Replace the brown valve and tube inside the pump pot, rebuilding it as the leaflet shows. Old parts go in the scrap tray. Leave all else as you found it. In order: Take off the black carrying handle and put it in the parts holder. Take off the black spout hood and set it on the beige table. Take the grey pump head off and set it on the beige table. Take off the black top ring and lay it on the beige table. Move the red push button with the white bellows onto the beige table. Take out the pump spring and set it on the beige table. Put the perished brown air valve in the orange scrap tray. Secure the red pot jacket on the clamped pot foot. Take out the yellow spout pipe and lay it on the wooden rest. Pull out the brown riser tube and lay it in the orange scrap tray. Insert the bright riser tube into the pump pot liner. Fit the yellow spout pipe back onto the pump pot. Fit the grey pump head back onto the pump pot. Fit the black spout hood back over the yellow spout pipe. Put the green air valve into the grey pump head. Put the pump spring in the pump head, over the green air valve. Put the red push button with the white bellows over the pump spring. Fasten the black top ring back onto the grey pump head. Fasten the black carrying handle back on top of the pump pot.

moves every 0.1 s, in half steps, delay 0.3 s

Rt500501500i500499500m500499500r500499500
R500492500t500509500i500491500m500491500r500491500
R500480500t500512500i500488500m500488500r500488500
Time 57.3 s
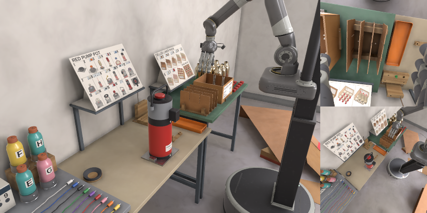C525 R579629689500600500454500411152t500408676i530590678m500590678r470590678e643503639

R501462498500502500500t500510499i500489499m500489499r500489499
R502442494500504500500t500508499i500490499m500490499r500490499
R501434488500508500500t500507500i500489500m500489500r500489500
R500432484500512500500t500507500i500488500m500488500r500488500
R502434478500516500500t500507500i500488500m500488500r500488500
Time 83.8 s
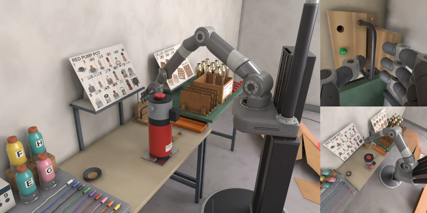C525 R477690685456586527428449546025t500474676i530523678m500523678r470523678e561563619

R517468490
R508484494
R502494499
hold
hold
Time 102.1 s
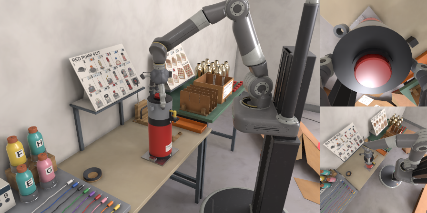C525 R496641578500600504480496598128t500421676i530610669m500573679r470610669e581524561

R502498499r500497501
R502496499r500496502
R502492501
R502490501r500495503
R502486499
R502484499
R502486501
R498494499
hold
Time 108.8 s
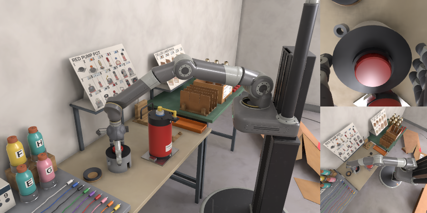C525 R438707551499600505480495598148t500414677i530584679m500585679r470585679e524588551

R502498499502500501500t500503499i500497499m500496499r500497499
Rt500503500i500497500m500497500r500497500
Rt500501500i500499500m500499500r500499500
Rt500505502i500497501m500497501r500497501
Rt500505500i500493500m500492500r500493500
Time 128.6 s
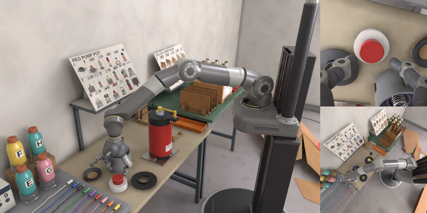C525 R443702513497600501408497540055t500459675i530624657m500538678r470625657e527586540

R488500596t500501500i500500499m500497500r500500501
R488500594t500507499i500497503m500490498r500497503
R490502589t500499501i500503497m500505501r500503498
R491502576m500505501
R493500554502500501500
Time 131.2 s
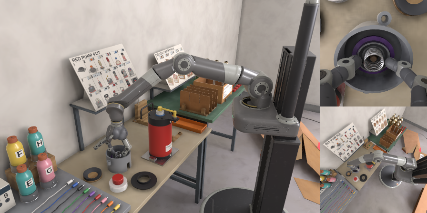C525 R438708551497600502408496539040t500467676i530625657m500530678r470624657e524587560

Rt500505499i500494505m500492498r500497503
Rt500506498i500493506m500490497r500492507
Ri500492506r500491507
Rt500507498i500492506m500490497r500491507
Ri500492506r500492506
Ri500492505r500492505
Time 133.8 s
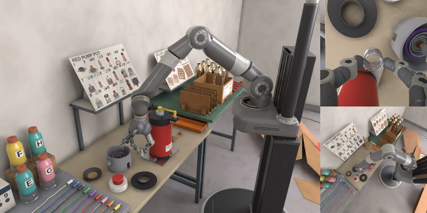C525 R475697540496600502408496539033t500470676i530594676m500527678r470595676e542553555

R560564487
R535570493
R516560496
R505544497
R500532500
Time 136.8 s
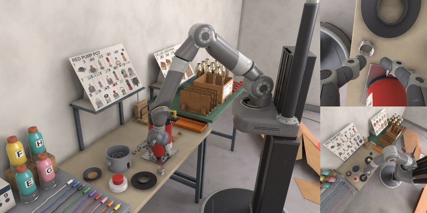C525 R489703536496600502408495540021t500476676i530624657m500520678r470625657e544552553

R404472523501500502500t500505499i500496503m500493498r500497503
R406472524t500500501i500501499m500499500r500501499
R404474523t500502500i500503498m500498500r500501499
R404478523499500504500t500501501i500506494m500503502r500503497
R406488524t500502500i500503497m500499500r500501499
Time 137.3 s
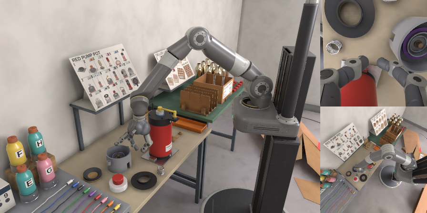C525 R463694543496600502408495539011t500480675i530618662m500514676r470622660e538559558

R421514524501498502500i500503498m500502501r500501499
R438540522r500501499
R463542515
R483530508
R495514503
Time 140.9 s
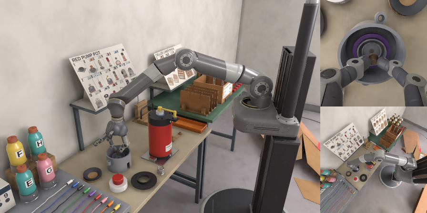C525 R438700551494600503408493539010t500483676i530620661m500516678r470616664e527579560

R537414477
R540404476
R541404472
R542404474
R544404477
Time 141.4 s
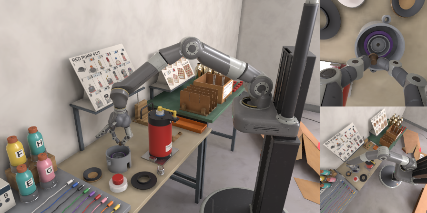C525 R445682546493600503408493539010t500483676i530620661m500516678r470616664e536562559

R548406484
R552408494
R558414508
R566422525
R571436543
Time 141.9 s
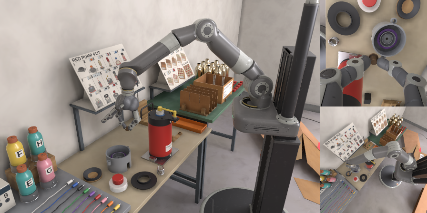C525 R458656540493600503408492539010t500483676i530620661m500516678r470616664e552543557

R571450557
R569468571
R567484581
R563498586
R560506589
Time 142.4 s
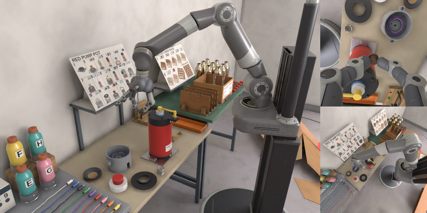C525 R476638550493600503408492539010t500483676i530620661m500516678r470616664e573528562

R560512589
R558514591
R556518588
R556522588
R556524588
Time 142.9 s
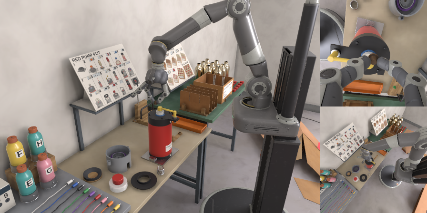C525 R494639574493600502408493539010t500483676i530620661m500516678r470616664e586523566

R556526588
R555530586
R556532584
R556536584
R554538583
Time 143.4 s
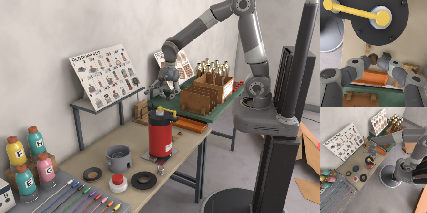C525 R510646598494600502408493539010t500482676i530620661m500516678r470616664e592521570

R552540583
R552544583
R552546581
R552546581
R551546578
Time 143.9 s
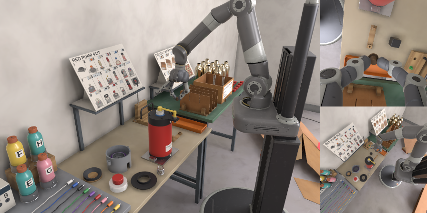C525 R525656621494600502408493539010t500482676i530620661m500516678r470616664e591523578

R551548578
R551554577
R548562574e491530568
R540572565
R536580556
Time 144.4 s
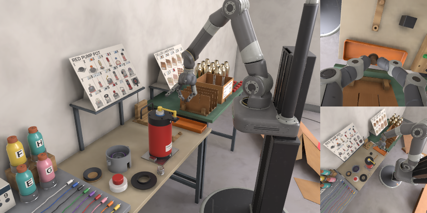C525 R540670643494600502408494539010t500483676i530620661m500516678r470616664e587528593

R529588543
R522594533
R513594520
R505586512
R501564502
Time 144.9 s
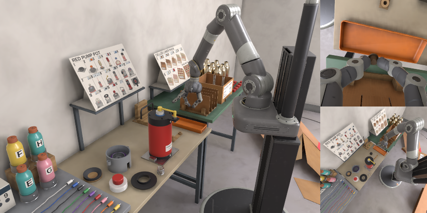C525 R550692659494600502408494539010t500482676i530620661m500516678r470616664e583542614

R500538500
R499516498
hold
hold
R500500500
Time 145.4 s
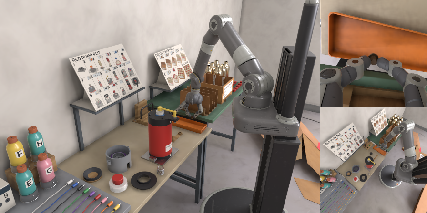C525 R552710661494600502408494539010t500482676i530620661m500516678r470616664e579552623

R500502500
R500508500
R501518498
R501530498501502498500
R501536498
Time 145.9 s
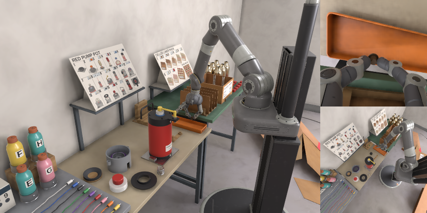C525 R552710661494600503408493539010t500482676i530620661m500516678r470616664e579552623

R501536498
R502532501
R500526500
R500520500m500499500r500500501
R500510500
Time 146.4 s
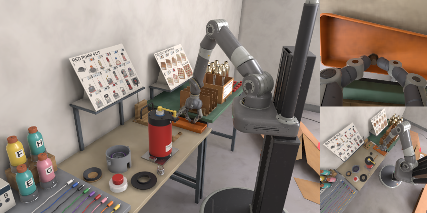C525 R552720661495600503408494539010t500482676i530620661m500516678r470616664e576559627

Rt500499500m500501500r500499500
R501500498t500497500m500502500
Rt500496500m500503500r500498500
Rr500498501
Ri500502498r500509493
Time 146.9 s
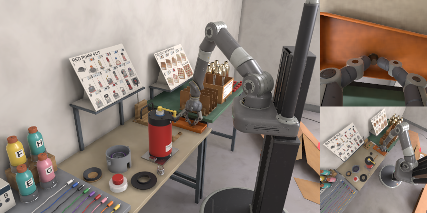C525 R552722661495600503408494539013t500481676i530620661m500517678r470613667e575561629

Ri500503497r500513490
Rt500499500i500504496r500515488
Rr500509492
hold
Rr500505496
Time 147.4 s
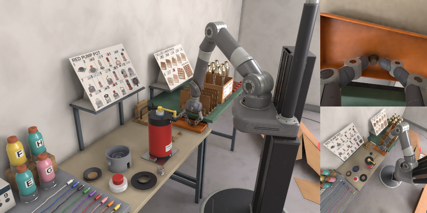C525 R552722661495600503408494539018t500478676i530620661m500519678r470618663e575561629

Rr500503497
R500498500
R500488500r500505496
R500474500t500496500m500505500r500503497
R499454498t500487500m500513500
R496442493495502503500t500480500m500520500r500505496
R490452483488504507500t500475500m500525500
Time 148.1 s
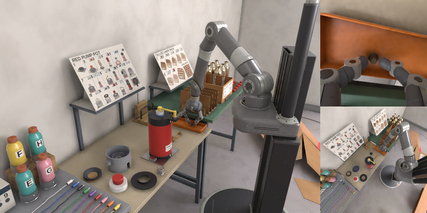C525 R552720661495600503408494540020t500477676i530620661m500520678r470620661e576559627

R487470472483504510500t500473500m500527500
R482480466480504511500t500471500m500527500r500505496
R481482464480506513500t500472500m500527500
R481484466477506514500t500473500m500527500r500502498
R481486466477506514500t500474500m500524500
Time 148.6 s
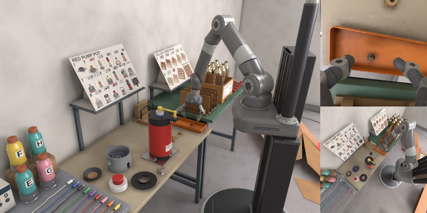C525 R549708654488599493410492543089t500444676i530620661m500556679r470623659e586551626

R481486466477506514500t500484500m500517499
R481484464477506514500t500492500
R481484464477506514500t500494499
R481486464477506514500
R481486464479506515500
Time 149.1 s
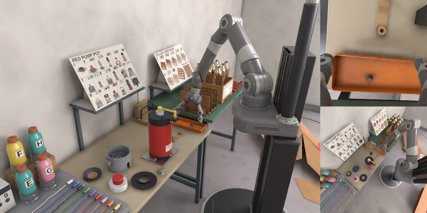C525 R543704644475593475414490550152t500412677i530620661m500590678r470625657e598553632

R483486464479506515500
R483484464477506514500
R481486464477506514500
R481486464480506513500
R482486462478506513500
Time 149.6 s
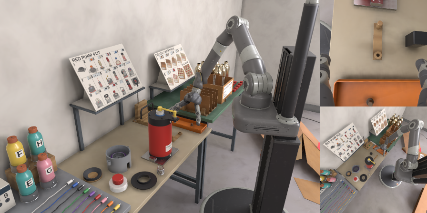C525 R537699634461583459418489556152t500407676i530620661m500591678r470625657e608557637

R482486462477506514500
R481486464479506515500
R481484464479506515500
R481486464480506513500
R483488464480506513500
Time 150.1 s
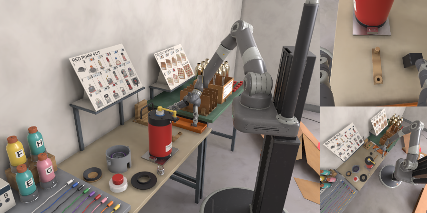C525 R532695623449567447423491563152t500407676i530620661m500591678r470625657e616564643

R482486462477506514500
R482486462477506514500
R481484464480506513500
R481484464480506513500
R482486462479506515500
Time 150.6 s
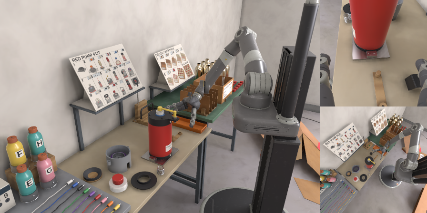C525 R526691613438549438427494569152t500407676i530620661m500591678r470625657e624575648

R482488462479506515500
R479486463480506513500
R476492460483504510500
R472496459485504508500
R474500468
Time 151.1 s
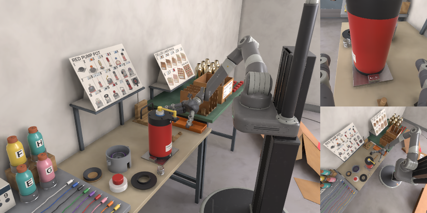C525 R520686602430528435432498573152t500407676i530620661m500591678r470625657e631590652

R481504478
R489504489
hold
hold
hold
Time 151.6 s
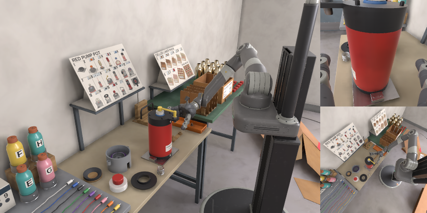C525 R514686595428521434433500574152t500407676i530620661m500591678r470625657e629599654

hold
R494502492
R484504483
R473506476
R467510470
R464512465
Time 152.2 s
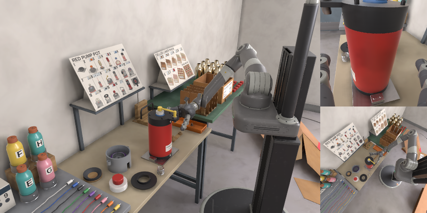C525 R512686593427521434433500574152t500407676i530620661m500591678r470625657e628600655

R464510465
R464510465
R465510468
R472508474
R480504482
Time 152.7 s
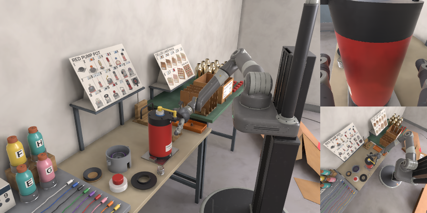C525 R502689584428521434433500574152t500407676i530620661m500591678r470625657e621609656

R492502492
hold
R500500500
Rt500504500m500495500
Rt500512500m500488500
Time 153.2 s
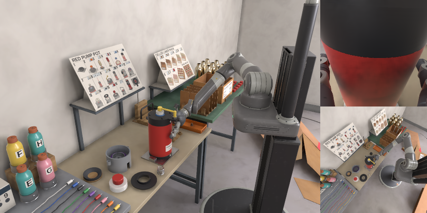C525 R498691580428521434433500574152t500407676i530620661m500591678r470625657e618613656

Rm500489500
Rt500510499m500489499
Rt500508499m500489499
Rt500502500m500489500
Rt500502502i500504496m500492502r500498501
Rt500516504i500501499m500472503r500494505
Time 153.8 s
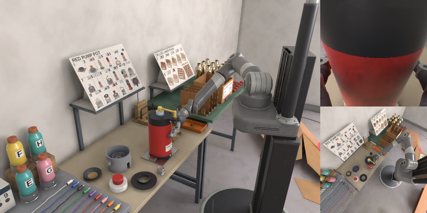C525 R498691580427521434433500574132t500420676i530620661m500575678r470625657e618614656

Rt500531505i500498502m500454500r500493506
Rt500534504i500495504m500450498r500492506
Rt500536502i500494505m500447495r500492506
Rt500538501i500493505r500492506
Rt500537501r500492505
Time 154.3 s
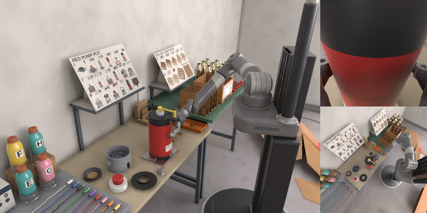C525 R498691580428521434433500574127t500420677i530617664m500571679r470619662e617613656

Ri500497502m500446495r500492505
Rt500536502r500492505
Rr500492505
R500504500r500492504
R500508500i500502499r500493503
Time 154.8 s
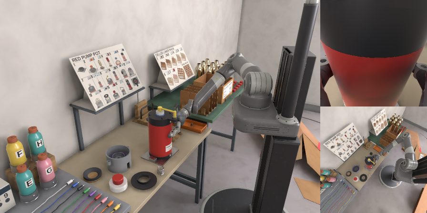C525 R498691580427521434433500574127t500421676i530606671m500571678r470607670e618613656

R500510500
R500514500r500497502
hold
hold
hold
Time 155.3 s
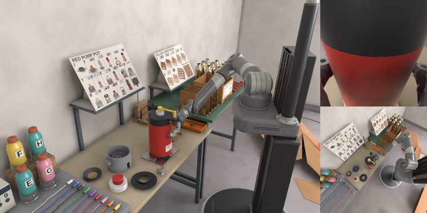C525 R498691580427520434433500574127t500421676i530607671m500571678r470596675e618614656

hold
R500506500
R500502500
R500500500
hold
hold
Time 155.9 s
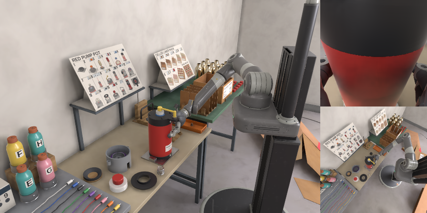C525 R497691580427521435433500574127t500421676i530608670m500571678r470595677e618614656

Rt500518503m500472501
Rt500501500m500500501
Rt500499500m500501500
Rt500498500m500502500
Rt500497500m500502500
Rt500492500i500505497m500510500r500508496
Rt500491501i500509494m500517500r500517491
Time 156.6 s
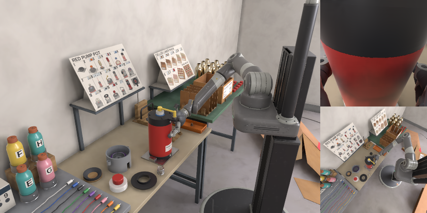C525 R497691580427521435433500575132t500419676i530608670m500574678r470595677e618614656

Rt500492500i500507495m500513500r500517490
Ri500506495r500514491
Ri500508494
R507500504i500508493r500508494
R515496513i500509492r500505496
